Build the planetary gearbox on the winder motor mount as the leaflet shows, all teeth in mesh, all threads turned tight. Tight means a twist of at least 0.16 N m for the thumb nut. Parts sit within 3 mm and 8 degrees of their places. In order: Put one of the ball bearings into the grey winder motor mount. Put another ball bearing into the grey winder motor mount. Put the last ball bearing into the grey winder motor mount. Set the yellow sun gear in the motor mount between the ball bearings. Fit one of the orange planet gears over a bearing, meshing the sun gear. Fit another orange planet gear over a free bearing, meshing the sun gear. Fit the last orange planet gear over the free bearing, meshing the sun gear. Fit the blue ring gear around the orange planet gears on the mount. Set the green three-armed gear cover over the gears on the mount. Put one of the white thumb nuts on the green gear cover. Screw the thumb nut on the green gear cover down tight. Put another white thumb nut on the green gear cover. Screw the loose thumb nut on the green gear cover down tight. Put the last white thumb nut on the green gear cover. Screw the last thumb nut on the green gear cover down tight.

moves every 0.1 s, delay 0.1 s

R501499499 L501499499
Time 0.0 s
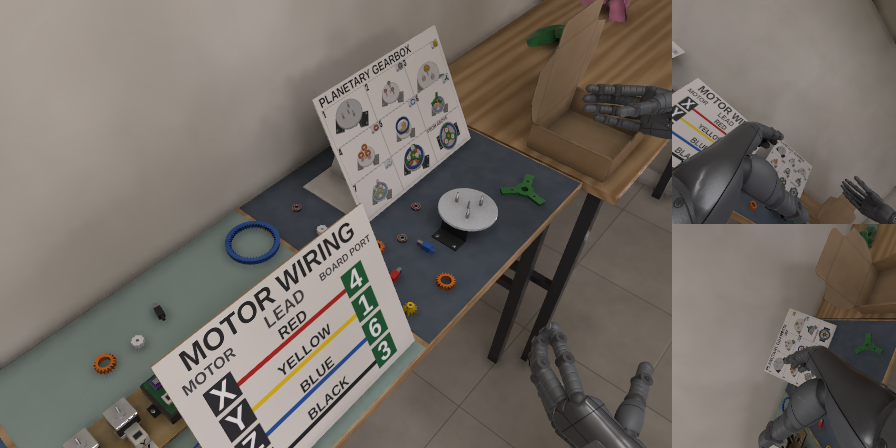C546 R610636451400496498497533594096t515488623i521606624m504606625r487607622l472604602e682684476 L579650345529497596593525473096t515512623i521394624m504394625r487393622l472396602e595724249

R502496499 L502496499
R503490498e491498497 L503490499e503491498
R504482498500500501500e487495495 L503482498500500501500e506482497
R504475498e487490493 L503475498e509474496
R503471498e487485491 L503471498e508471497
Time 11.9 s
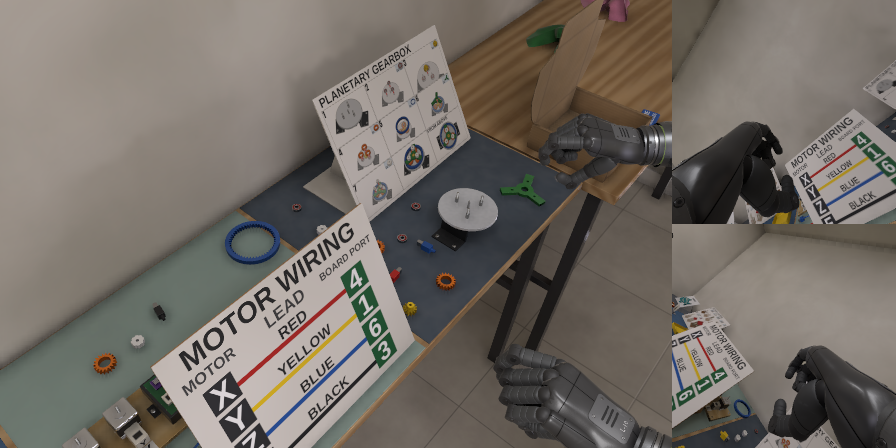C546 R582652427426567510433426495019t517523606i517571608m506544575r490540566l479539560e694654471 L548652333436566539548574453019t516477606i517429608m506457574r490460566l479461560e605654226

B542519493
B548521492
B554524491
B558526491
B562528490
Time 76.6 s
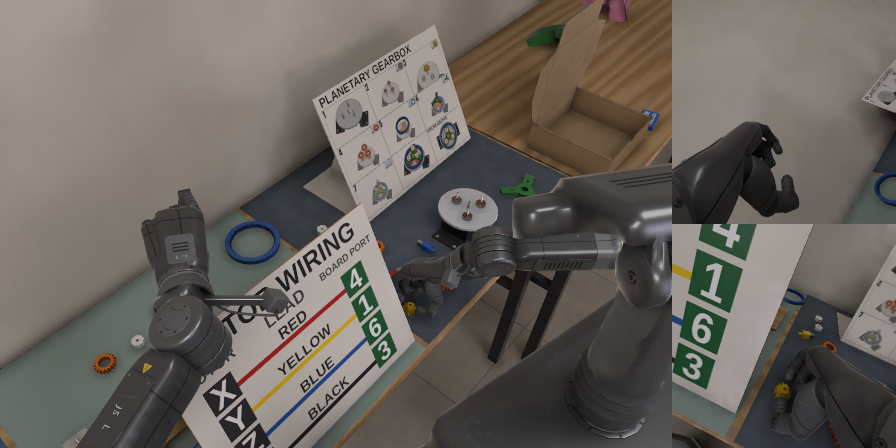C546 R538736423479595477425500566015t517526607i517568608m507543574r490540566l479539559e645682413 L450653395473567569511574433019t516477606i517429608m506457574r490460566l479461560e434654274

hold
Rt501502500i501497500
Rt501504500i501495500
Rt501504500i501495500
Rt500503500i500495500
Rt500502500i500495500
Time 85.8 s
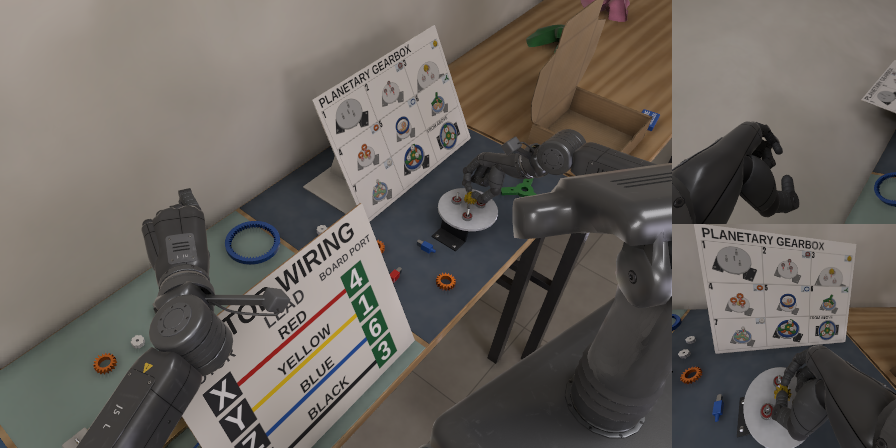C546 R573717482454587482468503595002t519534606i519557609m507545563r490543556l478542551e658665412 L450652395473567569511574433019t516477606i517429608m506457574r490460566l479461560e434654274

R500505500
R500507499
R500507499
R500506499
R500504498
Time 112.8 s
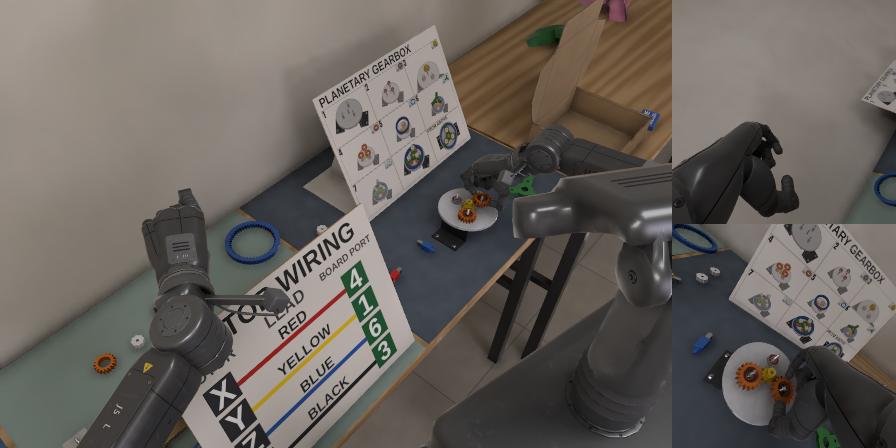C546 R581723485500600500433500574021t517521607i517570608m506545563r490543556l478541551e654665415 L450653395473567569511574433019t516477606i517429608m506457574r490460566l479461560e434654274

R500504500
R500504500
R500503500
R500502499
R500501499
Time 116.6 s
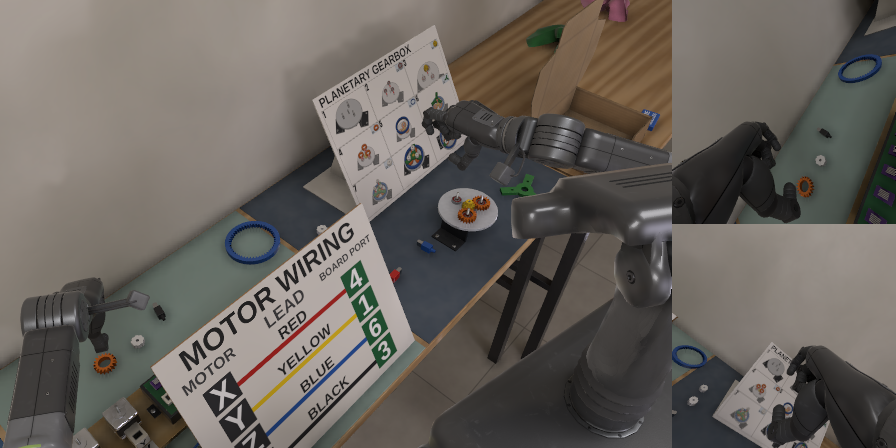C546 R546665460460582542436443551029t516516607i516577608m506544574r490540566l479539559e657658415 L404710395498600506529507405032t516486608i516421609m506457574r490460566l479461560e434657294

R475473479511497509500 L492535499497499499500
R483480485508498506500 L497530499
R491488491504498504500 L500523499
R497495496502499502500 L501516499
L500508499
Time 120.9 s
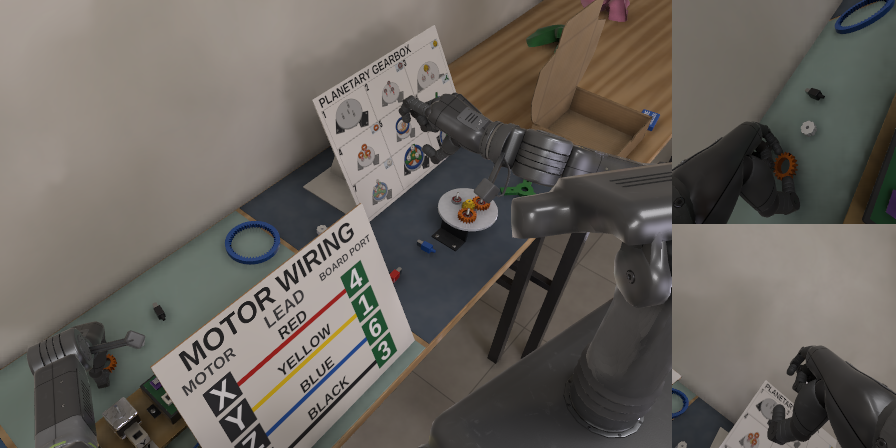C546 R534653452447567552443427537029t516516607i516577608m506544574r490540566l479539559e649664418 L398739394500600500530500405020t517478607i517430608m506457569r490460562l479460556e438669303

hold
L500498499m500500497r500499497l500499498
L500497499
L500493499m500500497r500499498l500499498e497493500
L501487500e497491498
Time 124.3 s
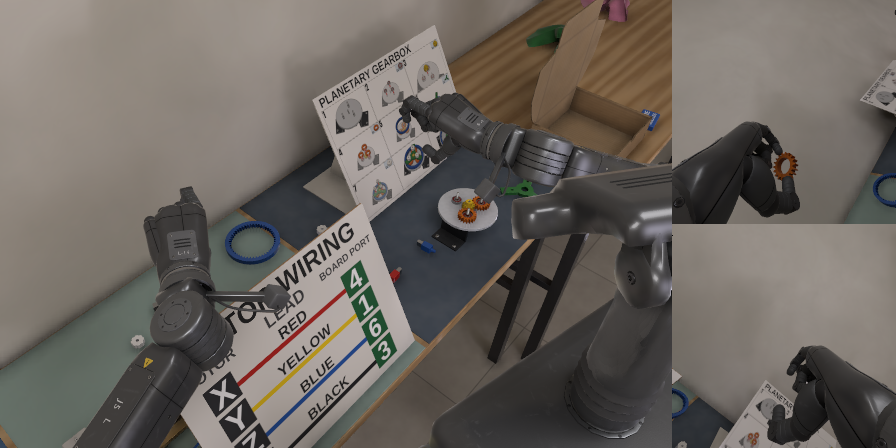C546 R535653452447567552443427537029t516516607i516577608m506544574r490540566l479539559e649664419 L451653397473567569511573433021t517478607i517430608m506455562r490458556l478458551e434653276

L500499500
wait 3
B500495500
B500485500
B499474500
B499464499
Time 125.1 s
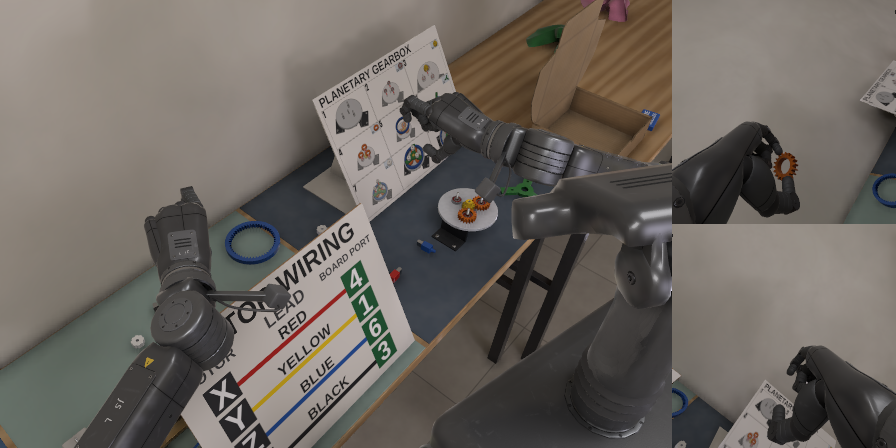C546 R535653452448567552443427537029t516516607i516577608m506544574r490540566l479539559e651664420 L451653397474567569511573433021t517478607i517430608m506455562r490458556l478458551e436654277

B499455499
B498447499
B498441499
B498438499
B498436499
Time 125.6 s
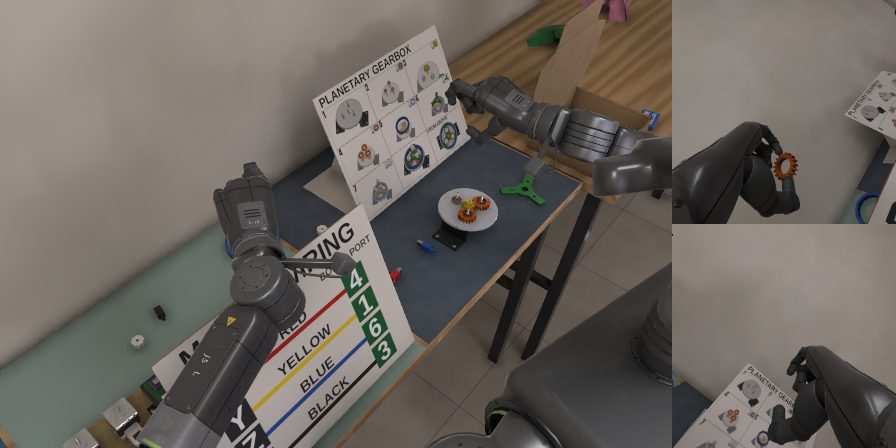C546 R558653466448567552443427537029t516516607i516577608m506544574r490540566l479539559e673664432 L474653411474567569511573433021t517478607i517430608m506455562r490458556l478458551e457654291

B498436499
B498437499
B499441499
B499447499
B499454499
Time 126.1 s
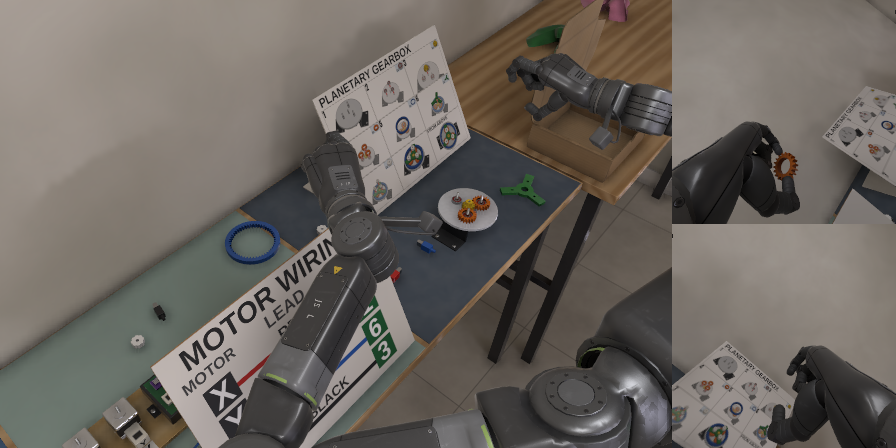C546 R587653484447567552443427538029t516516607i516577608m506544574r490540566l479539559e701664449 L503653429473567569510573433021t517478607i517430608m506455562r490458556l478458551e485654308

B499463499
B499473499
B499483500
hold
hold
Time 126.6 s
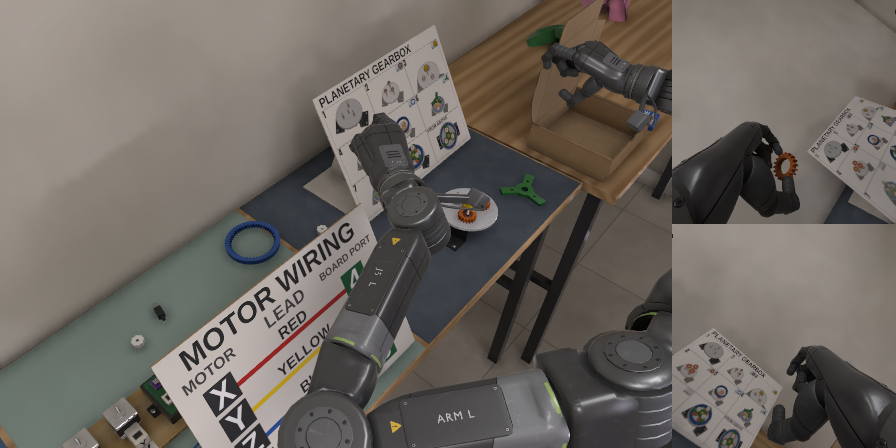C546 R603653493448567552443427538029t516516607i516577608m506544574r490540566l479539559e716664459 L518653439474567569510573433021t517478607i517430608m506455562r490458556l478458551e500653318

hold
hold
hold
hold
hold
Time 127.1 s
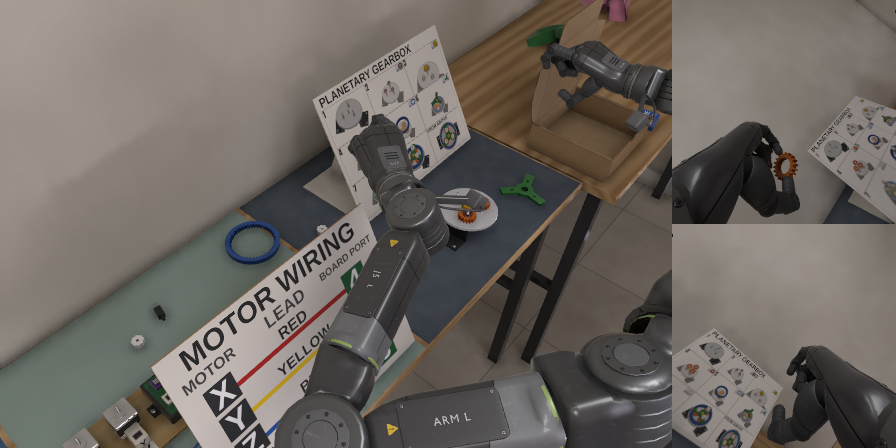C546 R602653493448567552443427538029t516516607i516577608m506544574r490540566l479539559e716664459 L517653438474567569510573433021t517478607i517430608m506455562r490458556l478458551e500654318

hold
hold
L503502503498501500500
L508506507496503500500
L515513515493506500500
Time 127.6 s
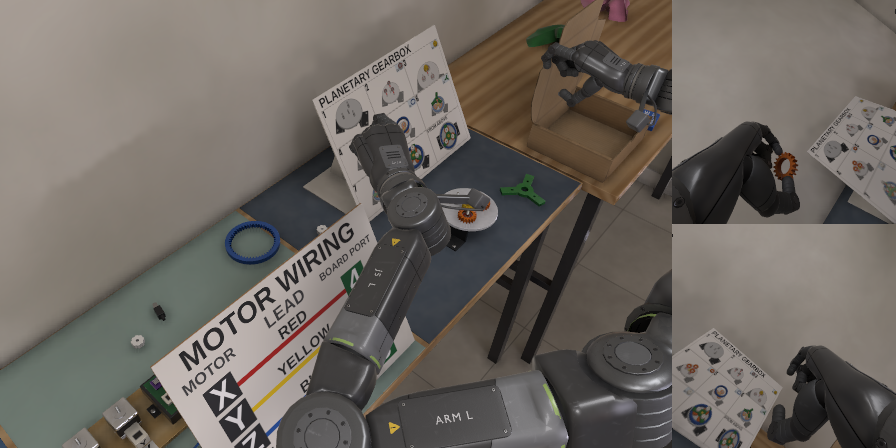C546 R602653493448567552443427538029t516516607i516577608m506544574r490540566l479539559e716664459 L518653439474568569510573432021t517478607i517430608m506455562r490458556l478458551e500654318

L521519522490508500500
L527525529486510500500t499492497
L531528532484512500500
L533530533484513500500
L533531534484513499500e505494548
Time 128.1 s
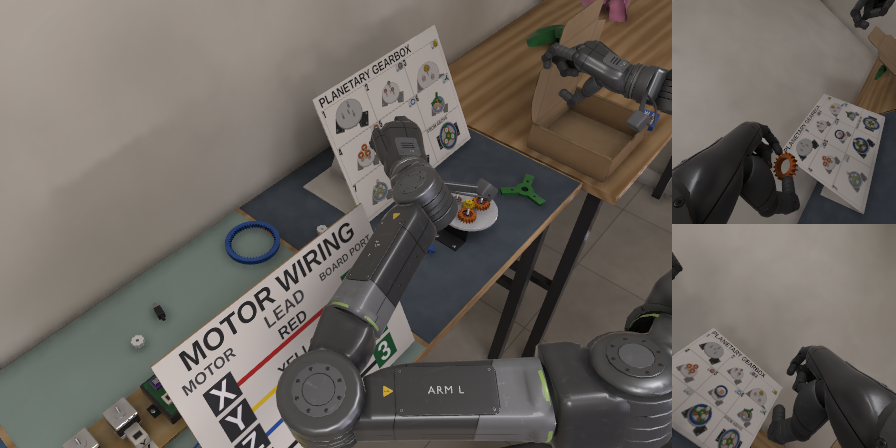C546 R602653493448567552443427538029t516516607i516577608m506544574r490540566l479539559e716664459 L529663449483579558500559419021t516478607i517430608m506455562r490458556l478458551e499654333

L533531534484512499500
L533530534484512500500
L534530533483513500500
L533530533484513500500
L533530533484513500500
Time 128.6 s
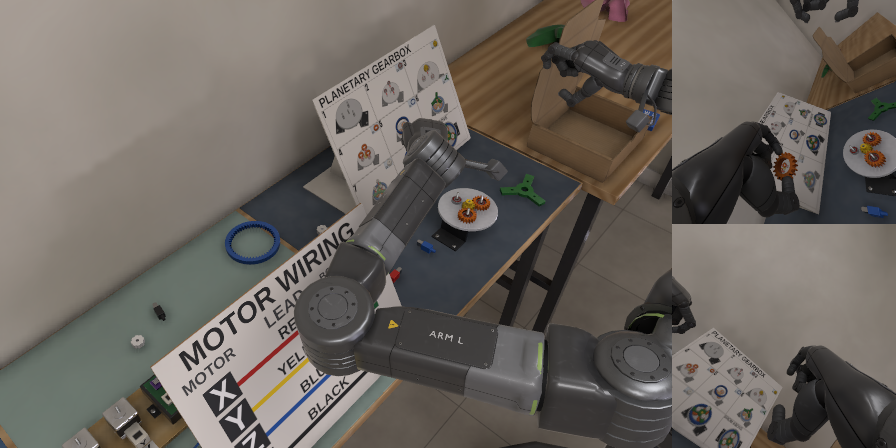C546 R602653493448567552443427538029t516516607i516577608m506544574r490540566l479539559e716664459 L545679466494593537482535408021t516478607i517430608m506455562r490458556l478458551e504652358

L533531534484513500500
L533531534484512499500
L532532532485512499500
L527535527487510500500e539509543
L521537521490508500500e536511534
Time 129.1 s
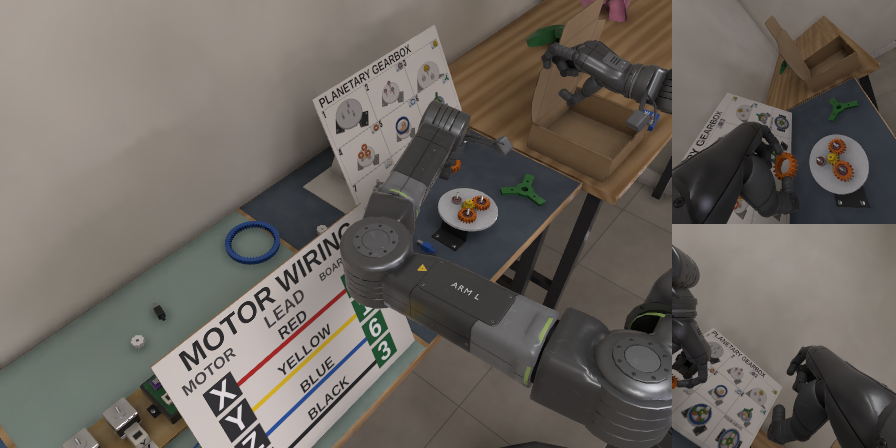C546 R602653493448567552443427538029t516516607i516577608m506544574r490540566l479539559e716664459 L561695481500599510463510408021t516478607i517430608m506455562r490458556l478458551e518653383

L513536513494505500500
L507534506497503500500
L501526501
L499518499
L500511499
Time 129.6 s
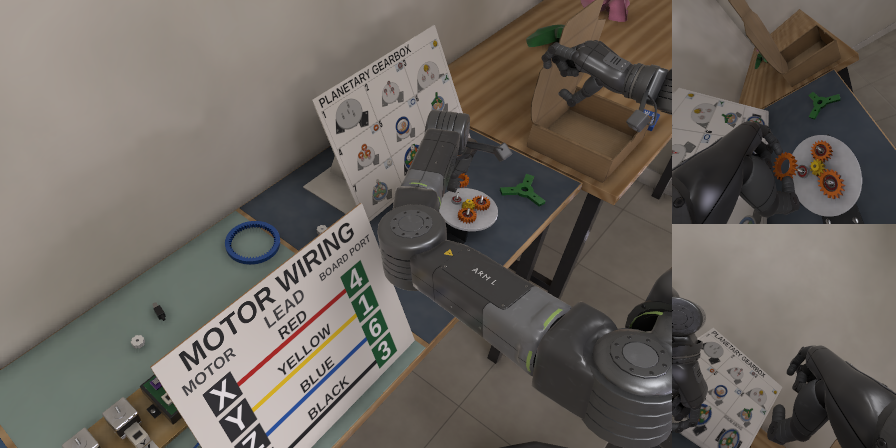C546 R602653493448567552443427538029t516516607i516577608m506544574r490540566l479539559e716664459 L567712487500600500455500411021t516478607i517430608m506455562r490458556l478458551e530659393

L500507499
L500504500
hold
L500500499
hold
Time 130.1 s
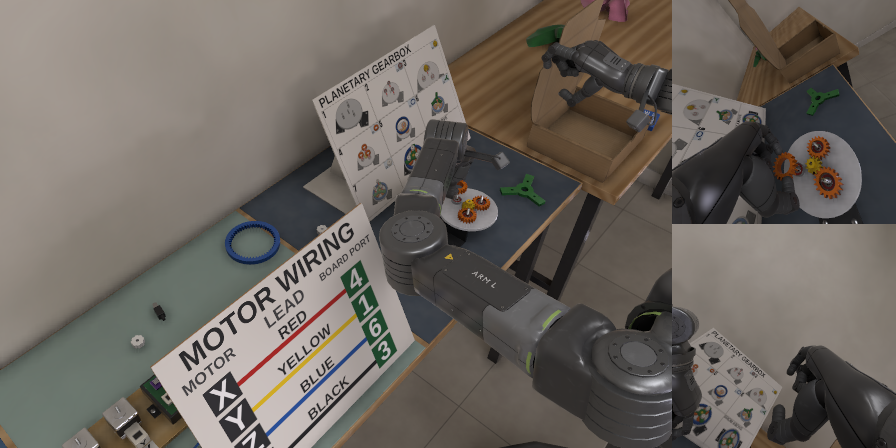C546 R602653493448567552443427538029t516516607i516577608m506544574r490540566l479539559e716664459 L567716488500600500455500411021t516478607i517430608m506455562r490458556l478458551e531662393

hold
hold
hold
L499498497
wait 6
L501499499500503500500
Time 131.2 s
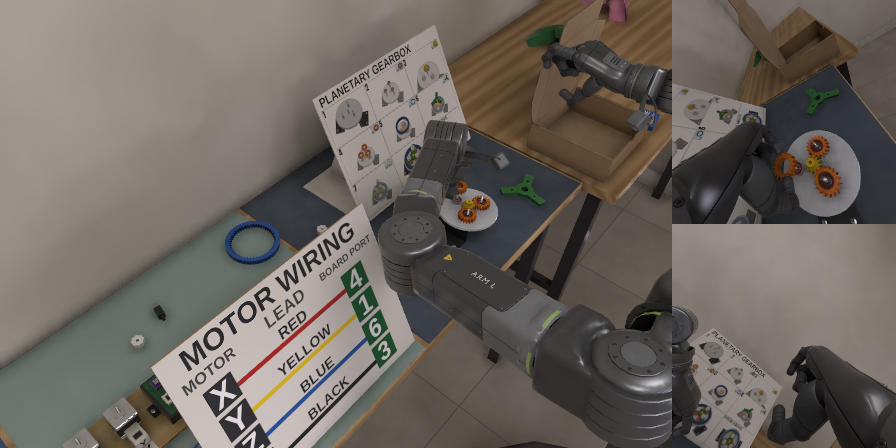C546 R602653493448567552443427538029t516516607i516577608m506544574r490540566l479539559e716664459 L567716487500600500455500411021t516478607i517430608m506455562r490458556l478458551e530662393

L501501499500508500500
L502502500500512500500
L502503500500513499500
L502503500500511499500
L501504499
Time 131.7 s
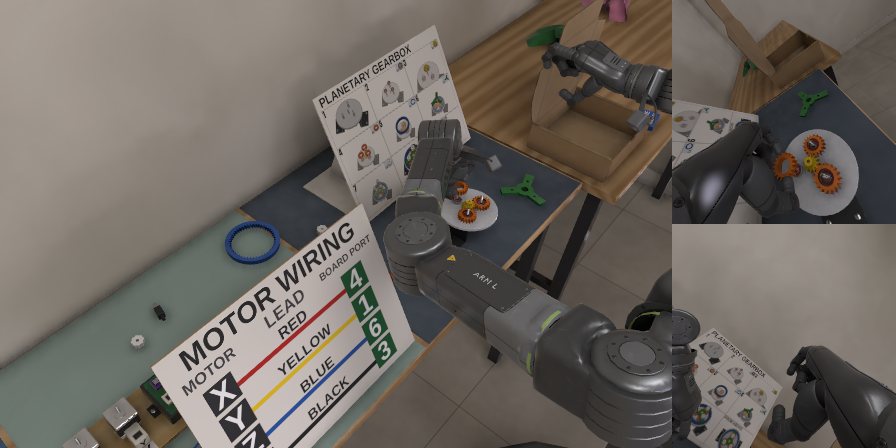C546 R602653493448567552443427538029t516516607i516577608m506544574r490540566l479539559e716664459 L568717488500600500442500419021t516478607i517430608m506455562r490458556l478458551e533663394

L500504498
L499504498
L499504499
L500505499
L500505499
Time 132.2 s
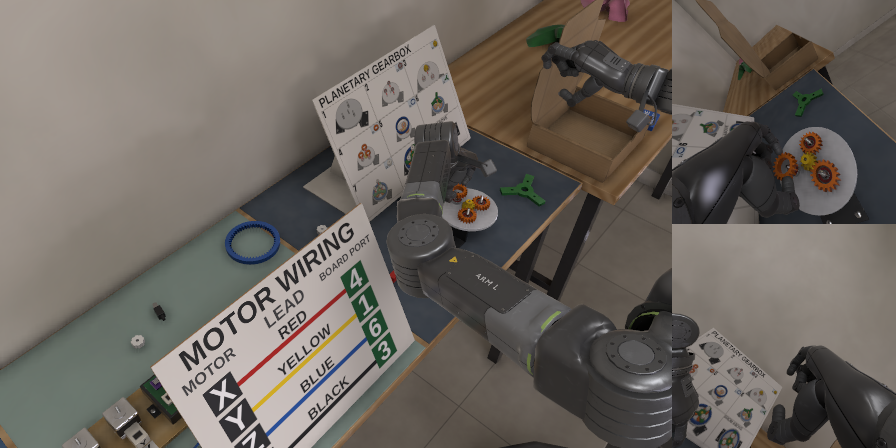C546 R602653493448567552443427538029t516516607i516577608m506544574r490540566l479539559e716664459 L568720488501600500439500421021t516478607i517430608m506455562r490458556l478458551e534665395

L500504498
L500504499
L500504499
L500505499
L500504498
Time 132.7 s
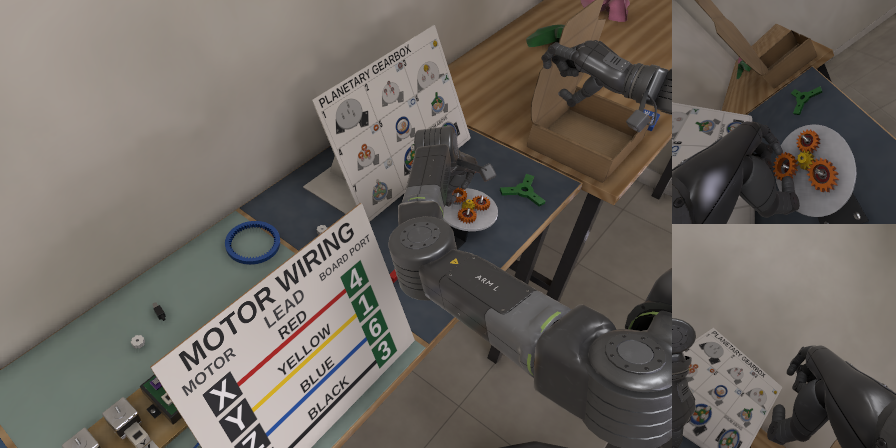C546 R602653493448567552443427538029t516516607i516577608m506544574r490540566l479539559e716664459 L568722488501600500439500420021t516478607i517430608m506455562r490458556l478458551e535667395

L500504498
L499504499
L499504499
L500503499
hold
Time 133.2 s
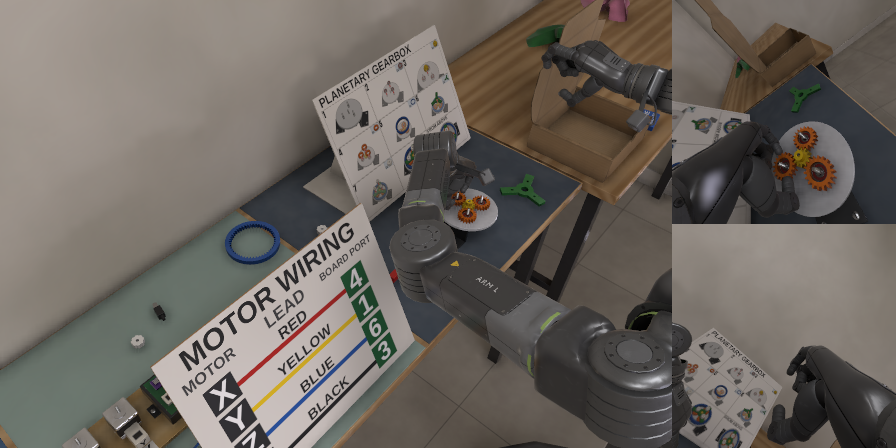C546 R602653493448567552443427538029t516516607i516577608m506544574r490540566l479539559e716664459 L568725488501600500439500421021t516478607i517430608m506455562r490458556l478458551e536668395

L500501499
hold
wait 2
Lt500495498i501506498
Lt500499500i500501500
Lt500501500i500499500
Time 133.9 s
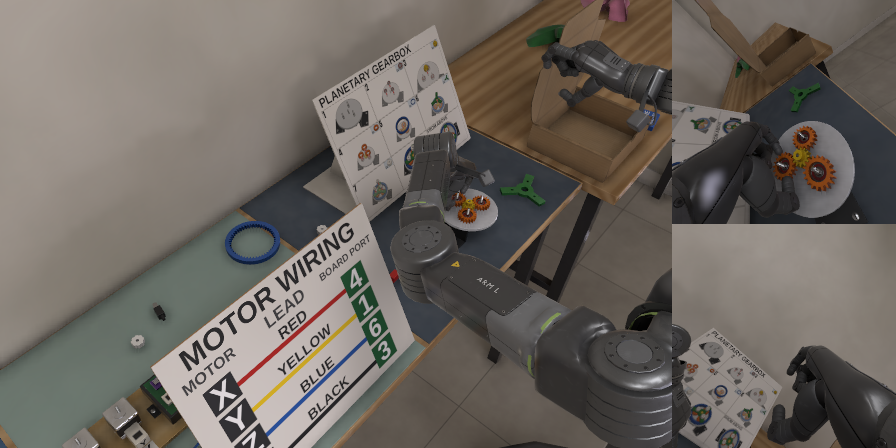C546 R602653493448567552443427538029t516516607i516577608m506544574r490540566l479539559e716664459 L568725488501600500439500421021t516478607i517430608m506455562r490458556l478458551e536668395

Lt500502500i500498500
Lt500503500i500497500
Lt499503500i499497500
L500499498t499504500i499494499m500501503r500501502l500501502
Li499496499m500502507r500501504l500501503
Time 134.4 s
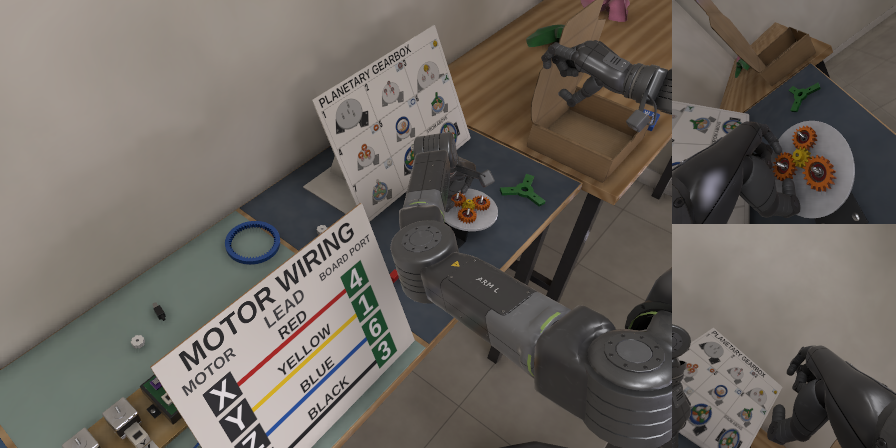C546 R602653493448567552443427538029t516516607i516577608m506544574r490540566l479539559e716664459 L568726488501600500439500421026t516482607i516426608m506455562r490458556l478458551e536669395

Lm500501508r500503505l501502505
Lm500501507r500501506l501501503
L499498499m500500505l501502504
L499495499r500499503
L500489499r500500502l500501503
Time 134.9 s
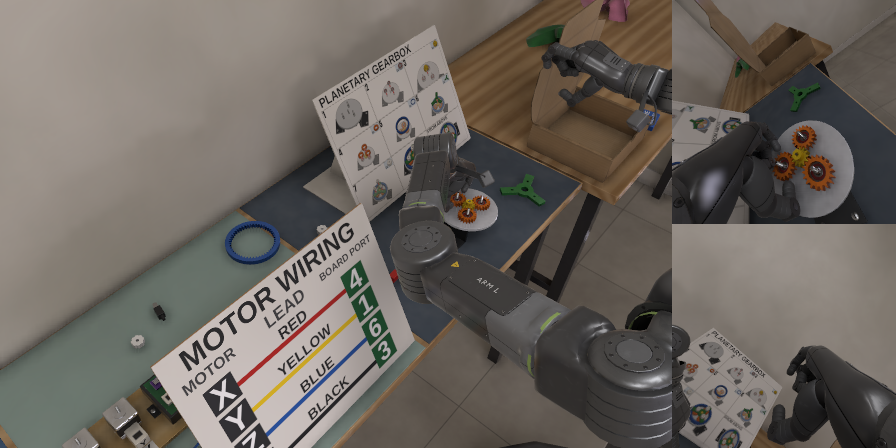C546 R602653493448567552443427538029t516516607i516577608m506544574r490540566l479539559e716664459 L568726488501600500439500421029t516484607i516423607m506457573r490460563l479461557e536669395

L500480499m500500501r500500502e495487501
L500469499
L499458498
L497451496501499500500
L493449491504497500500
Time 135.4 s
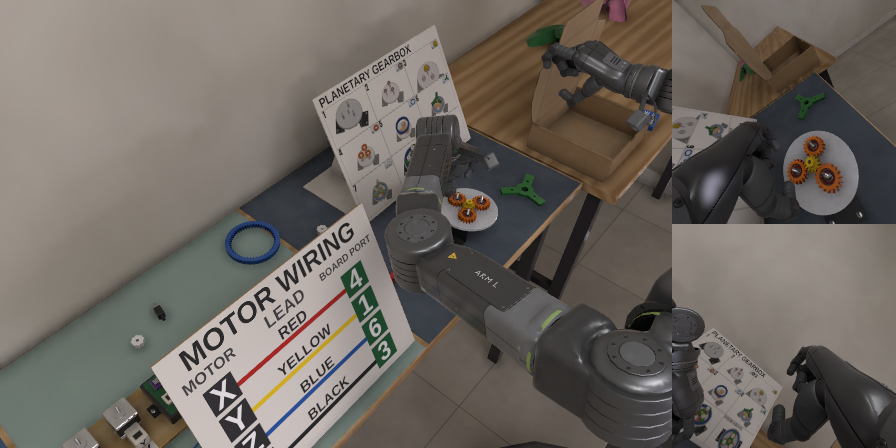C546 R602653493448567552443427538029t516516607i516577608m506544574r490540566l479539559e716664459 L568713488500600500439500420029t516484607i516423607m506457574r490460566l478461559e533663395

L487453484506494500500
L479458476510491499500e461482467
L473464471512488499500
L469467467514486499500
L469470465515486499500
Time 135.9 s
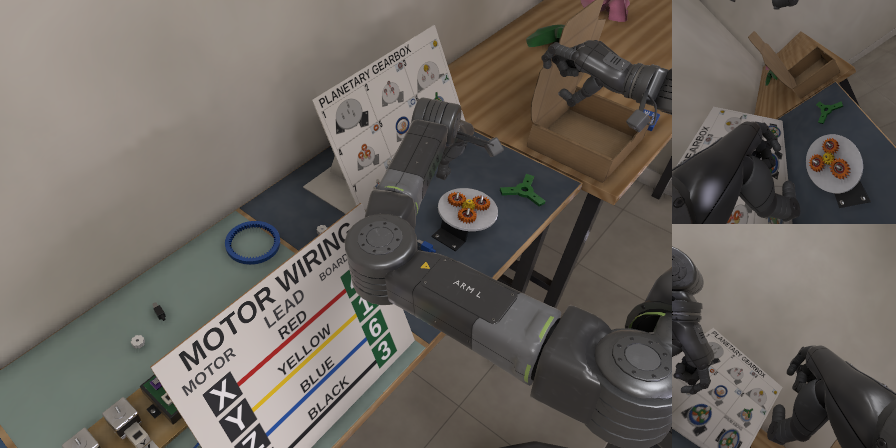C546 R602653493448567552443427538029t516516607i516577608m506544574r490540566l479539559e716664459 L559693479500599514451512414029t516484607i516423607m506457574r490460566l478461559e518653382

L469469465516485498500
L470471465515485498500
L470471465515485499500
L469471466515486499500
L469471466515486499500
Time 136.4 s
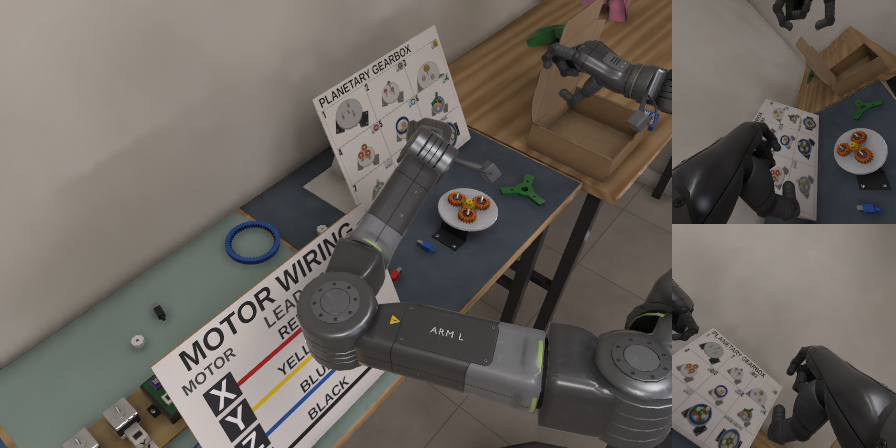C546 R602653493448567552443427538029t516516607i516577608m506544574r490540566l479539559e717664459 L544678464495592539473536411029t516484607i516423607m506457574r490460566l478461559e504652357

L469471466515485499500
L469471466515485499500
L469471466515485499500e496501454
L470471467515485499500
L471472468514486499500
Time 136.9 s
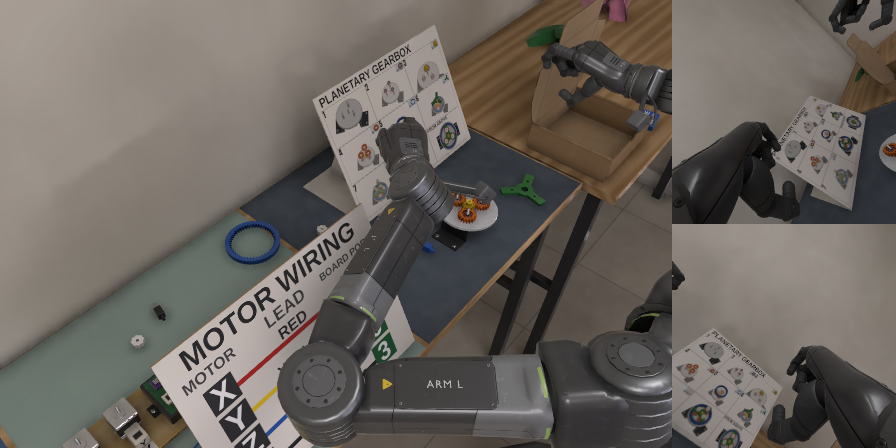C546 R602653493448567552443427538029t516516607i516577608m506544574r490540566l479539559e716664459 L529664449484580558495559419029t516484607i516423607m506457574r490460566l478461559e499655334

L474475471513487499500
L478479475511489499500
L484484482508492499500
L490490489505495500500
hold
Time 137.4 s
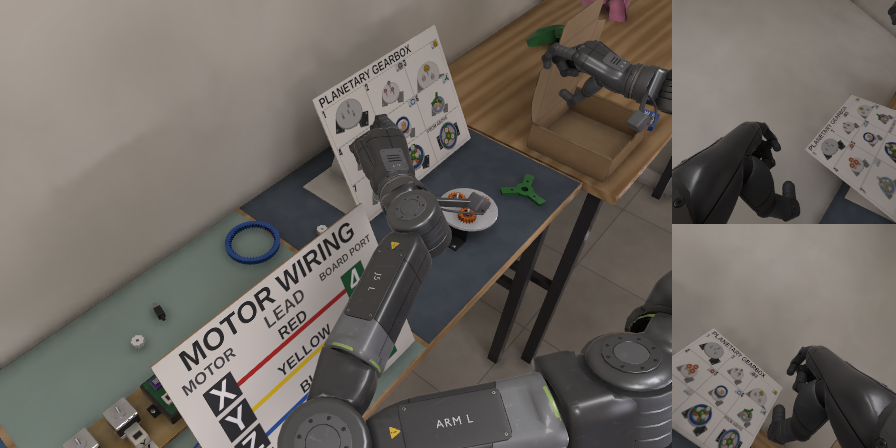C546 R602653493448567552443427538029t516516607i516577608m506544574r490540566l479539559e716664459 L518653437474568568510572432029t515484607i516423607m506457574r490460566l478461559e500655317

L499498499
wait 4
L500500500
L500500501
hold
hold
hold
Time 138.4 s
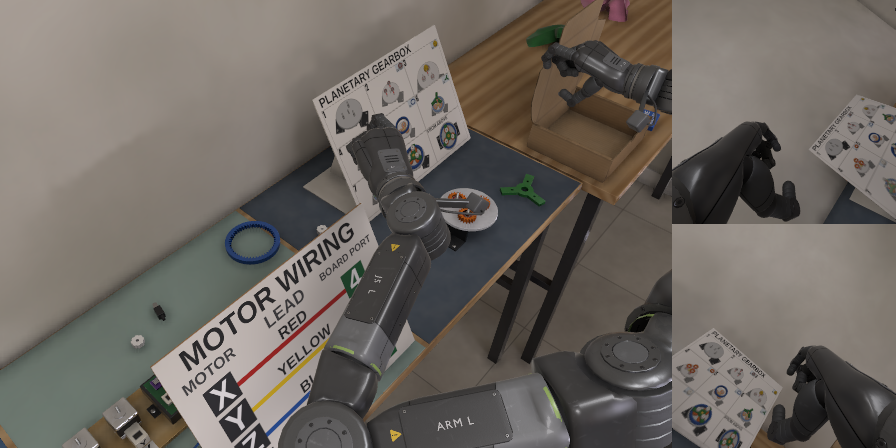C546 R602653493448567552443427538029t516516607i516577608m506544574r490540566l479539559e716664459 L517653437473567569510573433029t515484607i516423607m506457574r490460566l478461559e500655316

B501502500
B505509500
B510521499
B517533499
B522543499
B526551499
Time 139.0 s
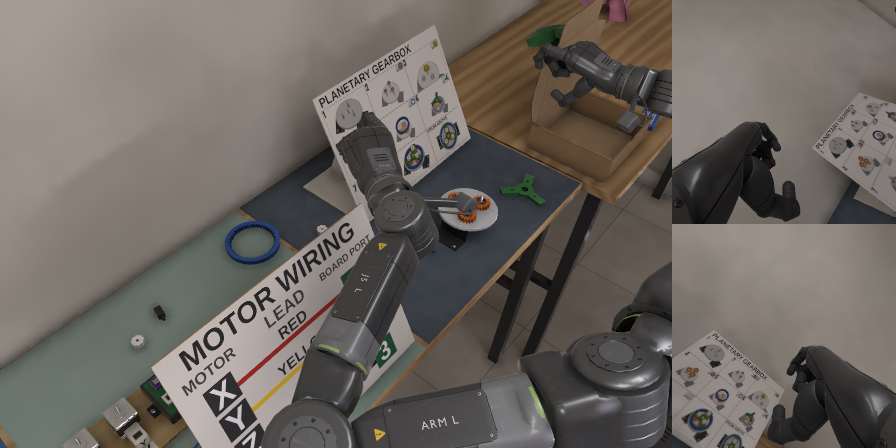C546 R596653492447567552444426538029t516516607i516577608m506544574r490540566l479539559e708664458 L511652436472567569510573433029t516484607i516423607m506457574r490460566l478461559e492655315

B528556499
B530558499
B529556499
B526551498
B523545499
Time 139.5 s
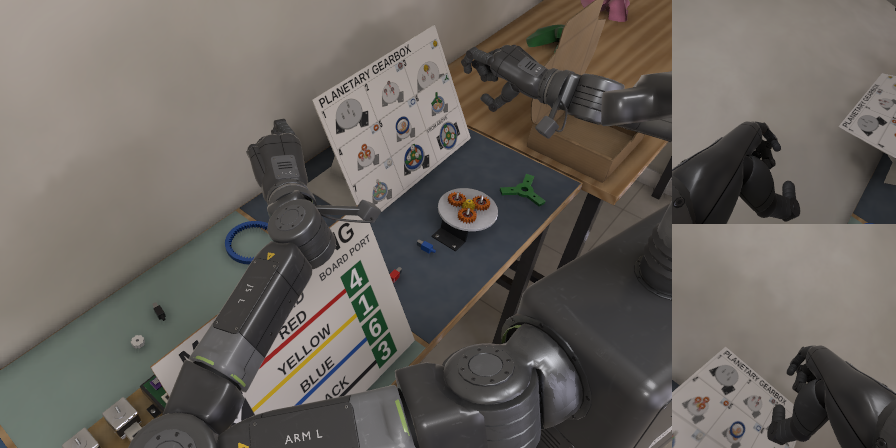C546 R562653489448567553443427538029t516516607i516577608m506544574r490540566l479539559e676664454 L476653433473567569510573433029t515484607i516423607m506457574r490460566l478461559e460655313

B518535499
B512524500
B506512500
hold
hold
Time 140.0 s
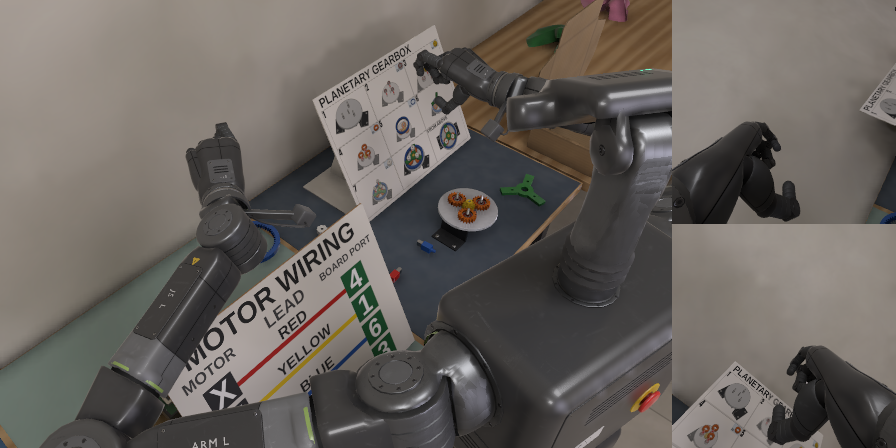C546 R543653487448568553443427538029t516516607i516577608m506544574r490540566l479539559e659664452 L457653432474567569510573433029t515484607i516423607m506457574r490460566l478461559e441655312

hold
hold
hold
hold
hold
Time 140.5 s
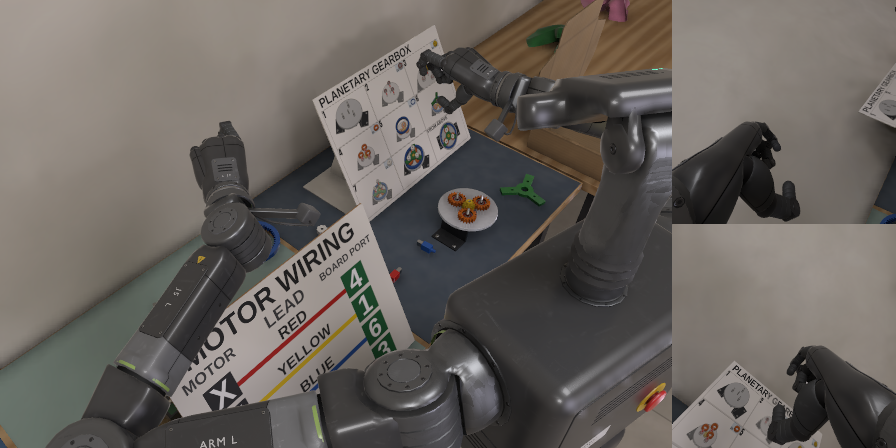C546 R545653487448567553444427538029t516516607i516577608m506544574r490540566l479539559e658664452 L459653432473567569510573433029t516484607i516423607m506457574r490460566l478461559e441655311

hold
R496502498499499499500t500501500i500498500
R488506497498498497500t501506499i501495499
R476512494497495494500
R465517491496493491500i500495500
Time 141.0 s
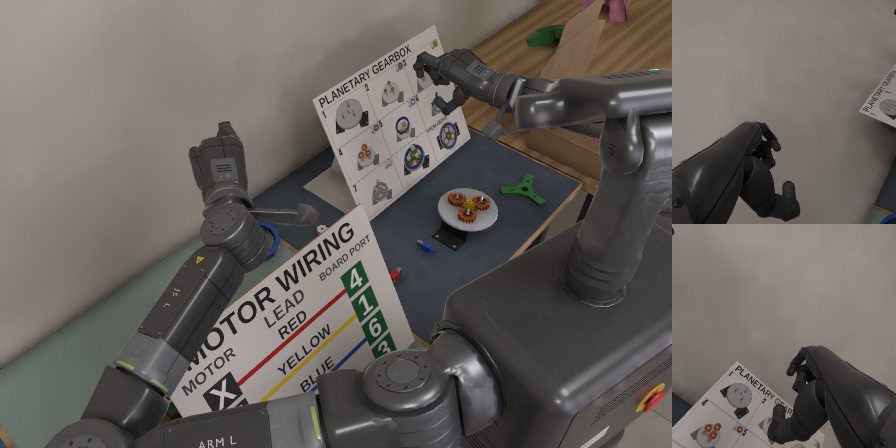C546 R543654487449569551442428538026t516518607i516575608m506544574r490540566l479539559e656665453 L459653432473567569510573433029t516484607i516423607m506457574r490460566l478461559e441655311

R456522489494491489500t500502500i500495500
R450525488493491487500i500495500
R448526487493490487500t500498500i500499500
R447526486493489486500t500501499i500497499r500500499
R448526486493489487500t500501500i500499500r499500500e446495511
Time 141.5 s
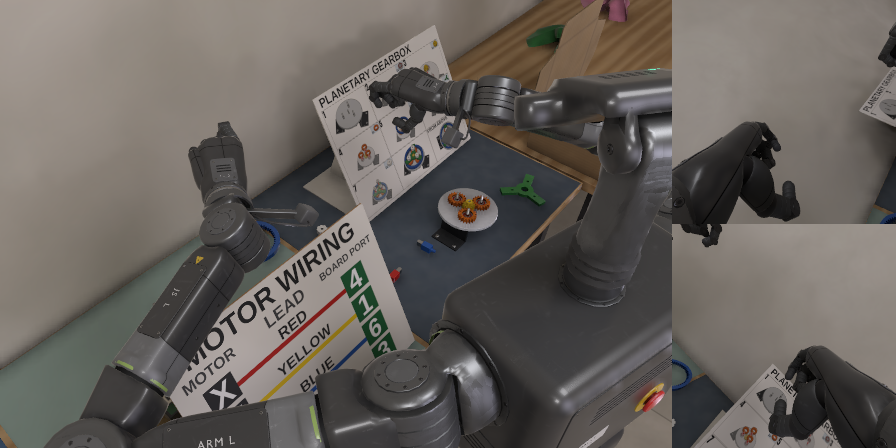C546 R522666481456582538425444535018t517522606i517568607m506544574r490540566l479539559e635667461 L459653432473567569510573433029t516484607i516423607m506457574r490460566l478461559e441655311

R448526486493490487500t500504500r500500501e445493508
R449527487493490487500t500501500i500498500r500501500
R448526487493490487500t501504499i501495499m500500498r500501498l500500498
R449527487493490487500t500499500i500499500m500500501r500500499l500499500
R450528486493490487500t500501501i499502501m500500501r500499501
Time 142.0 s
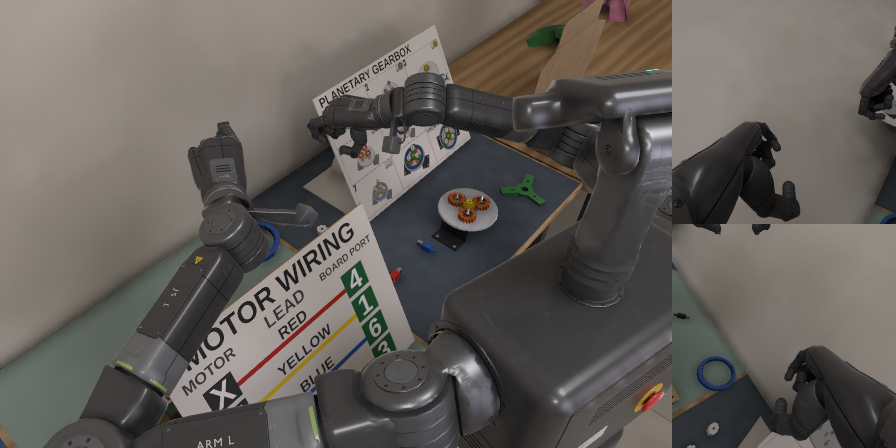C546 R497680474471594520409467526014t517525606i518566607m506543573r490541565l478539559e608665464 L458653432473567569510573433029t516484607i516423607m506457574r490460566l478461559e441655311

R455533488493490488500i499503501l501500501
R461537490493491488500r500500501
R470544493493492489500
R477549495494492490500
R484550496496493492500
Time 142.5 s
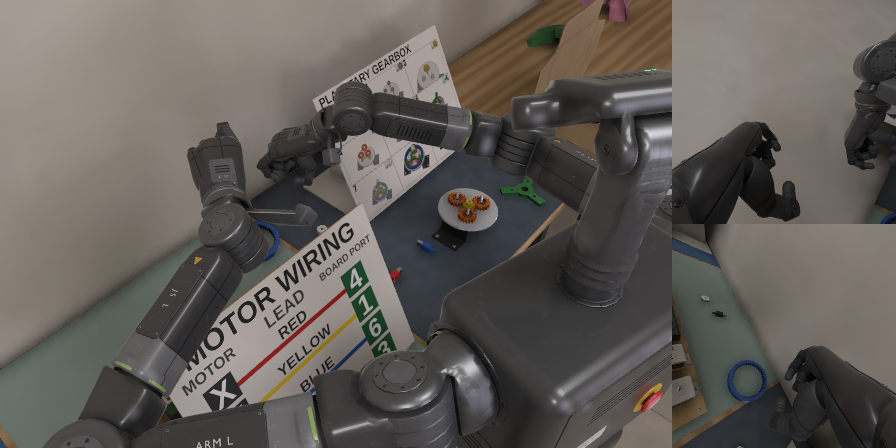C546 R476697468490599506401490513014t517526607i517567608m506543574r490540566l479539559e582664457 L458653432473567569510573433029t515484607i516423607m506457574r490460566l478461559e441655311

R488547497497495494500
R494542499498497496500
R498538499
R501533500e495511491
R501528500e497509493
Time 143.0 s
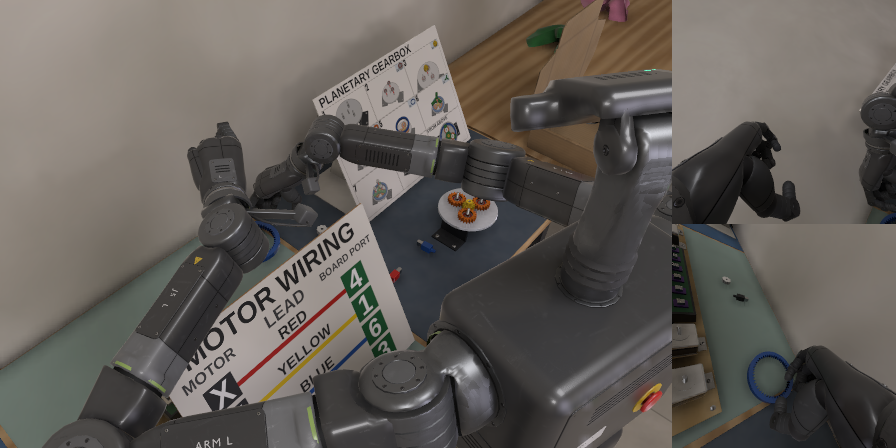C546 R471720467500600499400500506014t517526607i517567608m506543574r490540566l479539559e571671448 L458653432473567569510573433029t515484607i516423607m506457574r490460566l478461559e441655311

R501520500
R501514499
R501505500
hold
hold
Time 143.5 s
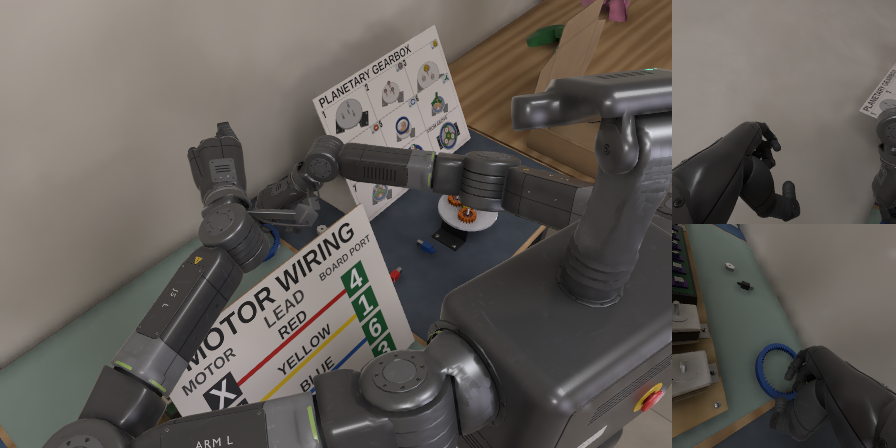C546 R471729467500600500400500506014t517526607i517567608m506543574r490540566l479539559e570674446 L458653432473567569510573433029t515484607i516423607m506457574r490460566l478461559e441655311

hold
hold
hold
hold
R502498500
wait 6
R500504500
